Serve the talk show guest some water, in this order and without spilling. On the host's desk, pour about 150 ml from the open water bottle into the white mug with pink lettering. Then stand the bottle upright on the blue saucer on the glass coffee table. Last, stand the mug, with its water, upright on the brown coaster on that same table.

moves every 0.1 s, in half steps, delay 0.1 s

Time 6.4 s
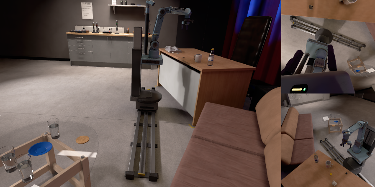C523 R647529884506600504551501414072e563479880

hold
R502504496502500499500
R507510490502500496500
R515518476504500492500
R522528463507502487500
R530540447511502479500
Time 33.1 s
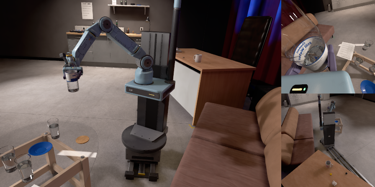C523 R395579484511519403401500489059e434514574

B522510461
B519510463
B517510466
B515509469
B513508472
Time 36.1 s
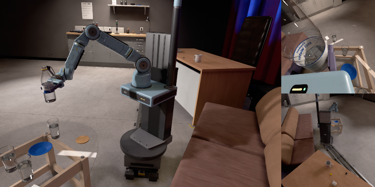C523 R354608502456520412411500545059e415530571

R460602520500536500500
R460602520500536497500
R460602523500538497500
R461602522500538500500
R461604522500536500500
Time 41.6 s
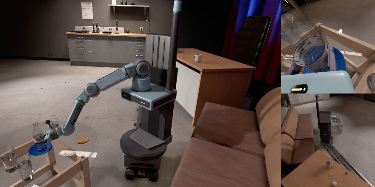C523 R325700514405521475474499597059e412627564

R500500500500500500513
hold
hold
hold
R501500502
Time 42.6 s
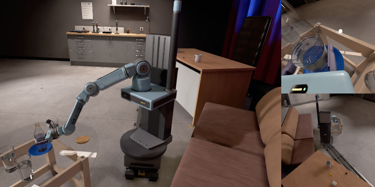C523 R327699516406521475474500597072e410624566

R551486514
R559476515
R559462515
R551444514
R540428507500498500496
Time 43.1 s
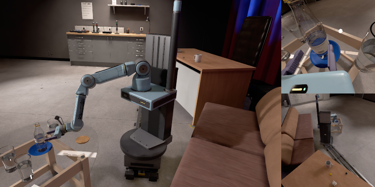C523 R342691520406521475474500597072e404608570

R531420491498496501500
R527420472494490502483
R526430448491482502500
R527442429488476504478
R529456413485472504500
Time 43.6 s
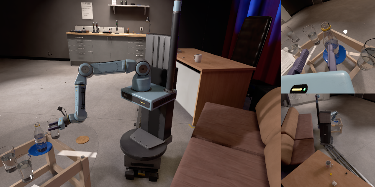C523 R350671510409518462462505592048e402590569

R531462406485468504483
R536464405485466504500
R542466407486466501497
R550466407486464498500
R554466409488462497500
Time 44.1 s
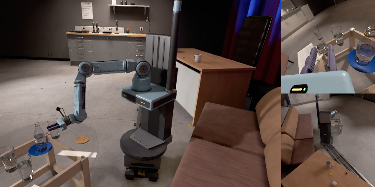C523 R362661485426509433435517574030e403587562

R557470414490464497500e503492485
R560470417492464496500e503496485
R567472419492464493500
R572472423494464492500
R576474425495462494500
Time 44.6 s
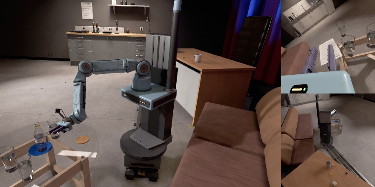C523 R379653462453507412415525547030e405584556

R575474430497464492500
R579476432501464492500
R584474436503462490500e511484474
R587476439503464490500
R587478446506464491500
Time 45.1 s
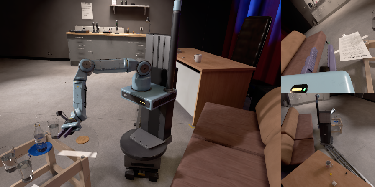C523 R402647444486509401407533516030e409580549

R593480447508464491500
R593482454508466491500
R592482460511466492500
R595482463514466492500
R596484467517466492500e527472462
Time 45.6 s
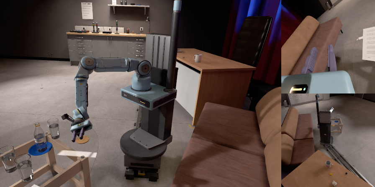C523 R428641432520519404409540489030e415573538

R595486473518468494500
R596486477519468495500
R595486480522470499500
R593486484524472499500
R594484488526472501500
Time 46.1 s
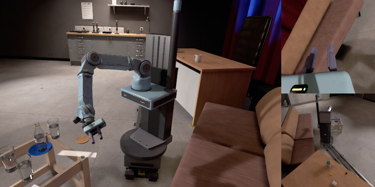C523 R454638426546535419416547472030e426561525

R592484492527474502500
R589484498526476505500
R588482501529478508500
R587480502530478510500
R582478505528482514500
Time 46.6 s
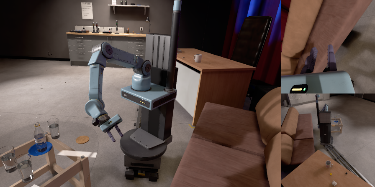C523 R478633425560557443420550466030e450545512

R578476506529486518500
R576470507527486522500
R574466509525490523500
R567460509523494527500
R567454509520496530500
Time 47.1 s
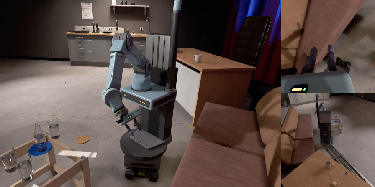C523 R498624428550580466414540468030e480530507

R565446506515498533500
R562438506511502534500
R559430505504504535500
R555428503500506533500
R548430501497508530500
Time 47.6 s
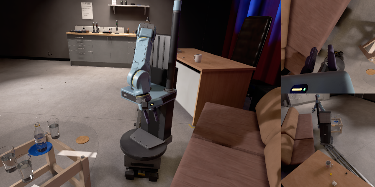C523 R515607429522593472405514472030e511518514

R537442499495508524500
R524460499497504515500
R514478499497502510500
R506492501
hold
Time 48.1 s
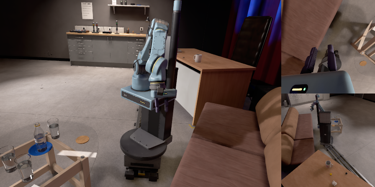C523 R521597429508594468403500476030e522515520

hold
hold
hold
hold
B499500501
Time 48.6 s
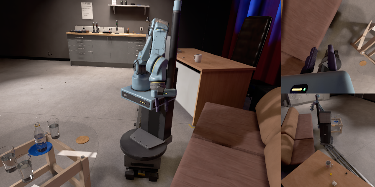C523 R521597429508594468403500476030e522515520

B497498505
B495495509
B492493514
B489492518
B487490523
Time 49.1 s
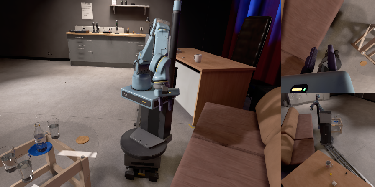C523 R528597434509595469404500472030e526515524

B484488527
B481486530
B477484534
B474483538
B471482542
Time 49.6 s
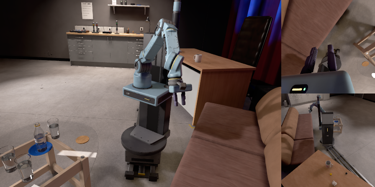C523 R550597451513595470408500460030e537515540

B466481545
B462479549
B459479551
B454480555
B450481557
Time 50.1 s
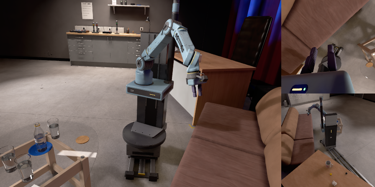C523 R582597485518595473417500444030e552515570

B445481560
B442482561
R499500498 B438484563
B435488564
B432490567
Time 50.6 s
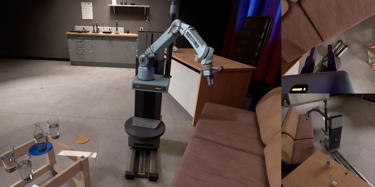C523 R619597538524595478433500426030e571515614

B429492569
B428497568
B428501567
B426504570
B426508570
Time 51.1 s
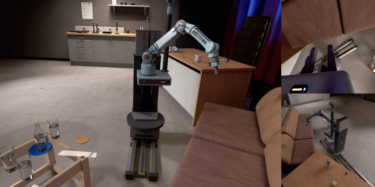C523 R654597609529594485454500411030e587515670

B427512569
B430515567
B433518566
B436522566
B440524563
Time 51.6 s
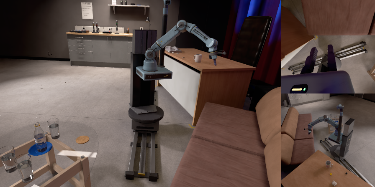C523 R679597687532594493478500402030e599515728

B442525562
B447527560
B452528558
B455528555
B459528552
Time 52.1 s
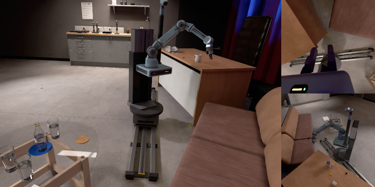C523 R693597756533594500501500400030e605515778

B464528549
B468527547
B472524543
B476523539
B479522536
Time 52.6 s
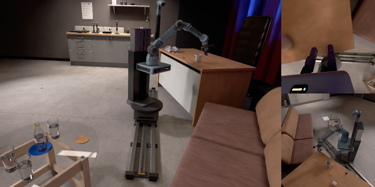C523 R697597807532594506518500402030e607515815

B482519532
B485516528
B488514524
B491512520
B493509515
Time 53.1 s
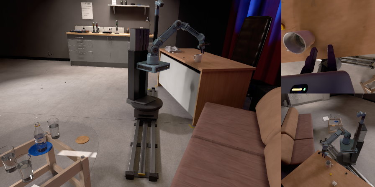C523 R697597837531595509528500404030e607515835

B495507511
B497504506
hold
hold
hold
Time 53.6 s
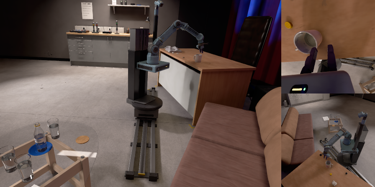C523 R697597843531594510530500405030e607515839

hold
hold
hold
hold
hold
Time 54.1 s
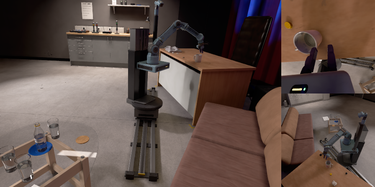C523 R697597843531594510530500405030e607515839

hold
hold
hold
hold
hold
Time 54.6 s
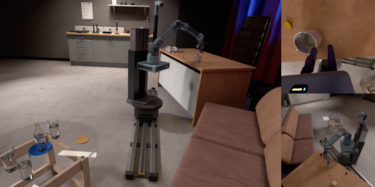C523 R697597843531594510530500405030e607515839

hold
hold
hold
hold
hold
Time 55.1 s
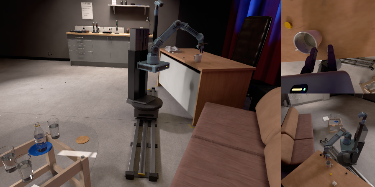C523 R697597843531594510530500405030e607515839

hold
hold
hold
hold
hold
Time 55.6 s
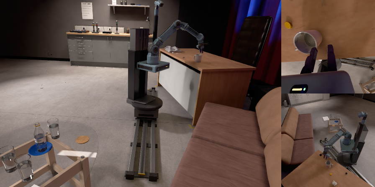C523 R697597843531594510530500405030e607515839

hold
hold
hold
hold
hold
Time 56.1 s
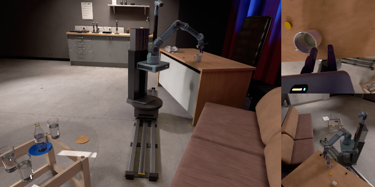C523 R697597843531594510530500405030e607515839

hold
hold
hold
hold
hold
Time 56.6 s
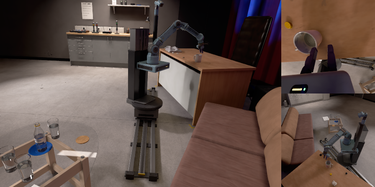C523 R697597843531594510530500405030e607515839

hold
hold
hold
hold
hold
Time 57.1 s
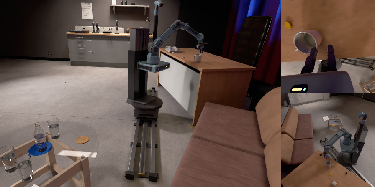C523 R697597843531594510530500405030e607515839

hold
R500500503
R498502514500498500500
R498506527500496500500
R502522539500494500500
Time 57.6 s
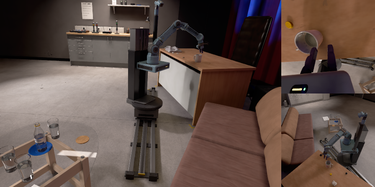C523 R696597846531594510532500405030e606515840

R507538542500494500500
R511552532500496500500
R512556516
R506554505
R501544502
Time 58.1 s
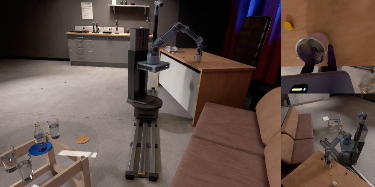C523 R699611853531595511534500406030e612522844

R500530500
R502520499500500500490
R498510504
R496502508
R498500507
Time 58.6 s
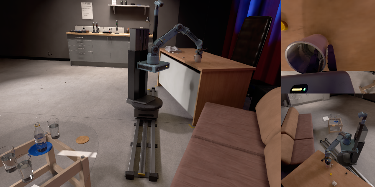C523 R698615854531595511534500406020e613524844

R500500503
R500500500500500500480
hold
hold
hold
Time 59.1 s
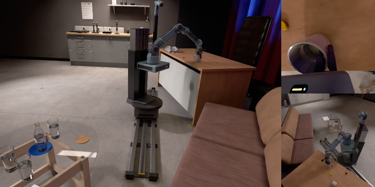C523 R698615854531595511534500406007e613524845

R500498500
R500492500
R497484500
R496466501
R492452499
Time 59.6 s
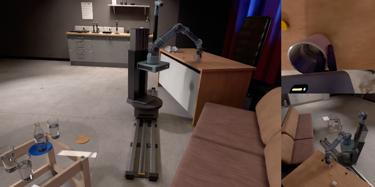C523 R698612854531595511534499406007e612523845

R480436497
R469432496
R460438493
R457450493
R464464495
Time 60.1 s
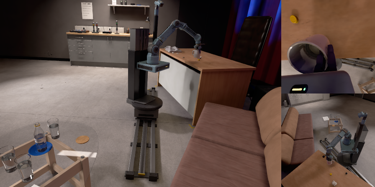C523 R690597852531594511535500406007e601511843

R474476495
R488490497
R494494499
hold
hold
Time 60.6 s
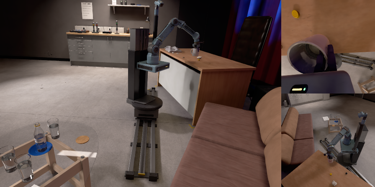C523 R686594852531595511534499406007e598508843

hold
B502498497
B504494491
B507490485
B511486479
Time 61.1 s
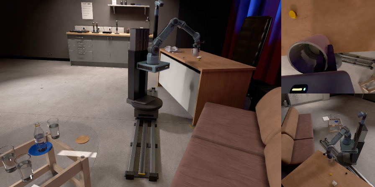C523 R686594845531594510532499405007e598508838

B514482473
B517478466
B521474461
B525471456
B530468451
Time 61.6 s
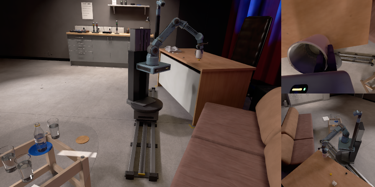C523 R687594808532595506519499402007e599508812

R499498498503500500500 B534466447
B538464443
B543464440
B548463436
B552462433
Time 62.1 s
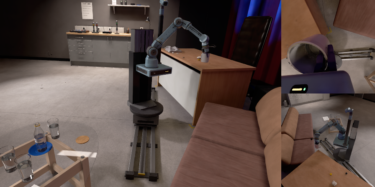C523 R682594742533595499497500400007e597509766

B557464431
B561466429
B565467426
B567472427
B568476428
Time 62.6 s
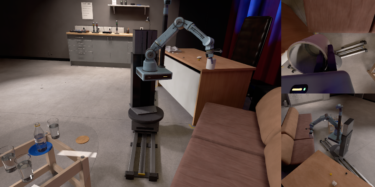C523 R665594661531594490470500405007e589508707

B568479428
B569483427
B568488429
B567492430
R499496498 B562496434
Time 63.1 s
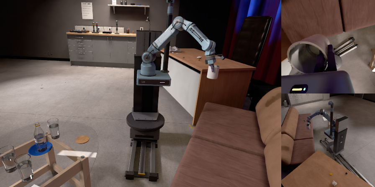C523 R637594586527595482445500416007e576508652

B558499438
B554501441
B551504443
B546506447
B541507453
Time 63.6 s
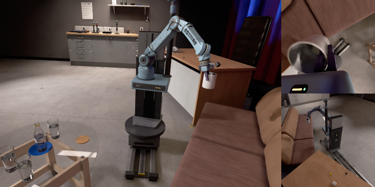C523 R607594534523595477428500430007e563508611

B535507458
B530507463
B524507469
B519506475
B514505481
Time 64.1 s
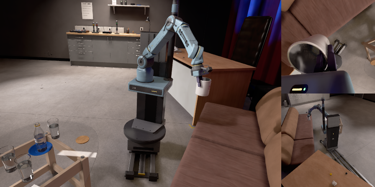C523 R588594507520595474420500441007e554508589

B510503487
B505501493
hold
hold
hold
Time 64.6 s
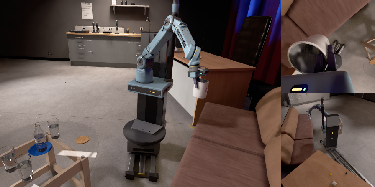C523 R584594503519594473418500443007e552508586

hold
hold
hold
hold
hold
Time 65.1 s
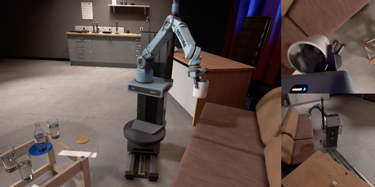C523 R584594503519595473418500443007e552508586

hold
hold
hold
hold
hold
